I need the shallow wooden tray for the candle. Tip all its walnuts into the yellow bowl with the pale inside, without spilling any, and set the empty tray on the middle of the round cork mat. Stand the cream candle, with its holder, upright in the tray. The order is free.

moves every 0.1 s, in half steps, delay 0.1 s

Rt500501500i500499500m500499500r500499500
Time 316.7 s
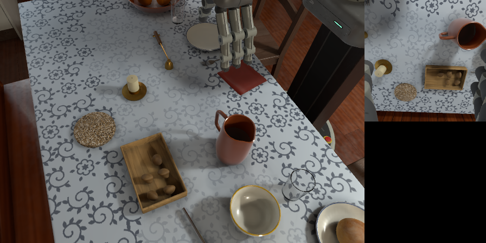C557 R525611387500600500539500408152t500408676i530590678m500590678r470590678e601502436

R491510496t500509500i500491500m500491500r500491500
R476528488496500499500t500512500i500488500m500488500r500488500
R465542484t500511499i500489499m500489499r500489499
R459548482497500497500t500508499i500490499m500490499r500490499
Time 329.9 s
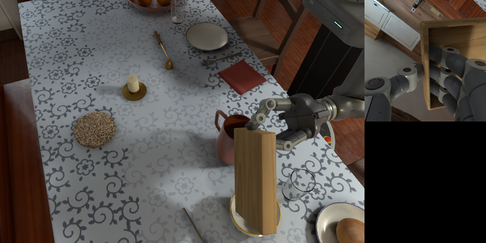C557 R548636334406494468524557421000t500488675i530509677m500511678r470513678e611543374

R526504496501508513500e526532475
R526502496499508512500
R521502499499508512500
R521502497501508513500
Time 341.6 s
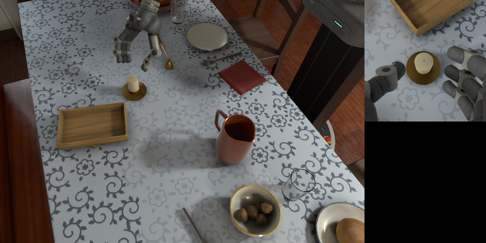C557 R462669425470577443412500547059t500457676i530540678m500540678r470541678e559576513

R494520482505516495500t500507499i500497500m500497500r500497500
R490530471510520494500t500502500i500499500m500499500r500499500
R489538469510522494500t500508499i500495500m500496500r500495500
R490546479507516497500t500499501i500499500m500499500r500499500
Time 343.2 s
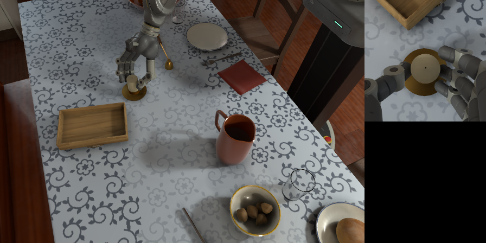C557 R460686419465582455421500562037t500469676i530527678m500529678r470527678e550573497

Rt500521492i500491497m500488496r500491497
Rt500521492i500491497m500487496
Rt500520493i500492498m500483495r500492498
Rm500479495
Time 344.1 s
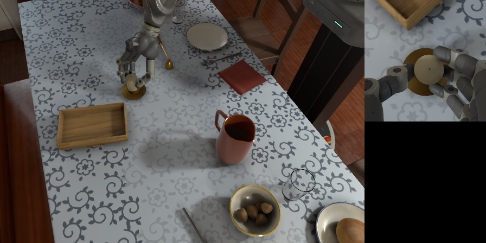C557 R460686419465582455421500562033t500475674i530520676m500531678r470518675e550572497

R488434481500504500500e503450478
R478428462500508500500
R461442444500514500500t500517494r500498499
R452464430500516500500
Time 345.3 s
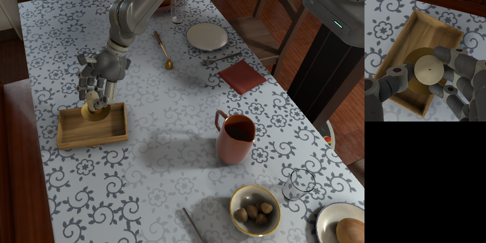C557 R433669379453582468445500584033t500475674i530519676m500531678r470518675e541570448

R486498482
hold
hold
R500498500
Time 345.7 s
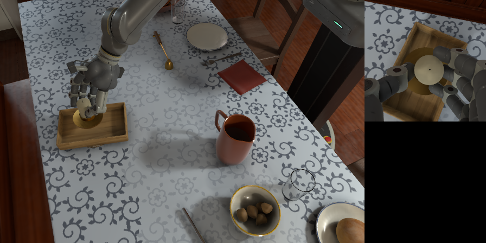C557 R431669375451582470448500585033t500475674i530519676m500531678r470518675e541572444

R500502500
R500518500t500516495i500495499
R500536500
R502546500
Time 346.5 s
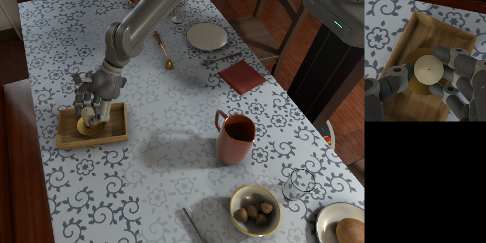C557 R430681375451582470448500585034t500474675i530519676m500531678r470518675e539580443

Rt500514496i500497499
Rt500513496m500481495
hold
R502502500t500510497i500498499m500486496r500500501
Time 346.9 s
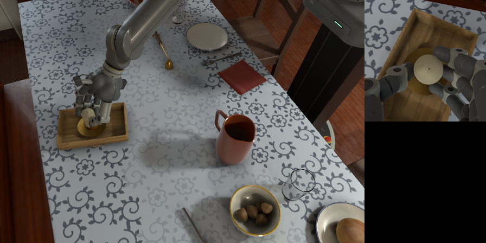C557 R430682375451582470448500585034t500474675i530519676m500531678r470518675e539581443

Rt500503499i500499500m500495499r500500501
Rt500499500i500501500m500501500r500501500
Rt500498500i500502500m500502500r500502499
R500500500t500497500i500504500m500503500r500503500
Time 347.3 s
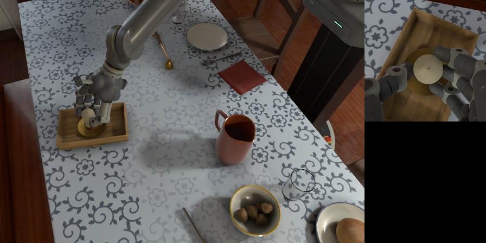C557 R431682375451582470448500585037t500472675i530520677m500532678r470519676e539581443

Rt500496500i500504500m500504500r500505500
Rt500491500i500513501m500507500r500512502
Rm500504500r500512502
Ri500509501m500499500r500510502
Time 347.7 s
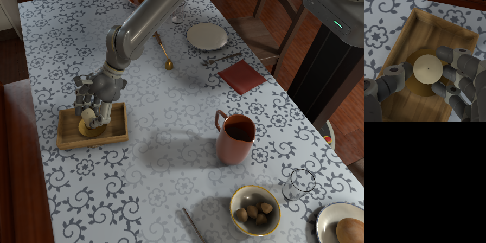C557 R430682375451582470448500585048t500466676i530529677m500538678r470527677e539581443

Rr500506501
R502496500t500496500i500505500m500501499r500507500
R505480503t500491500i500509500m500507499r500510500
R509460506t500492500m500507500
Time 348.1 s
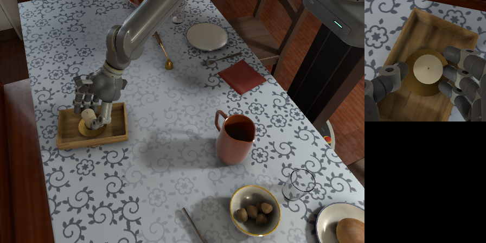C557 R431681375451582470448500585053t500461676i530536678m500537678r470537678e539579443

R518442512
R527430516
R536426521
R541428526500500498500
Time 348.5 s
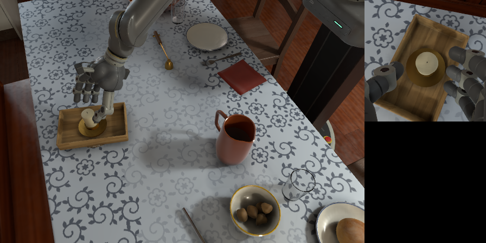C557 R435668378450581470448500585065t500455676i530543678m500543678r470543678e543562449

R543434526e532416522
R540440523e532426520
R533452518e524448520
R522468513e519466517
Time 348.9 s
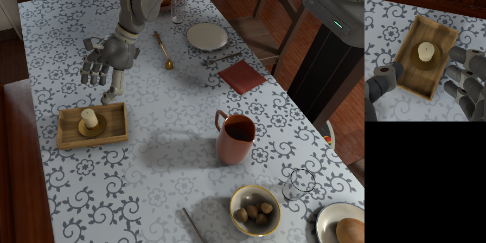C557 R444654384450581470448500585065t500455676i530543678m500543678r470543678e549546453

R511486507e508486508
R504496501e501498504
Re498502502
hold
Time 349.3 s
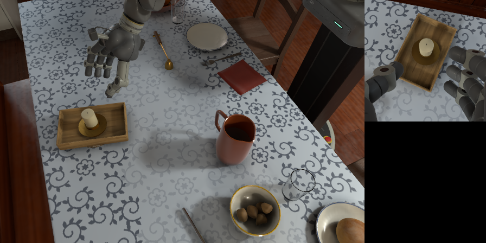C557 R447651385451582470448500585065t500455676i530543678m500543678r470543678e551544454

hold
hold
hold
hold
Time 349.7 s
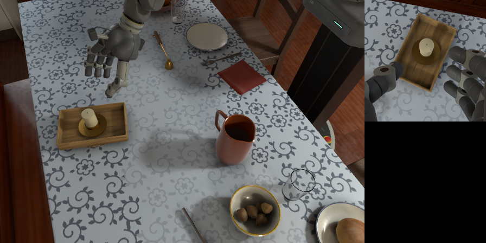C557 R447651385451582470448500585065t500455676i530543678m500543678r470543678e550544454

hold
hold
hold
hold
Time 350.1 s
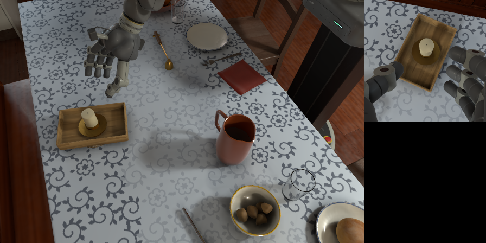C557 R447651385451582470448500585065t500455676i530543678m500543678r470543678e550544454

done
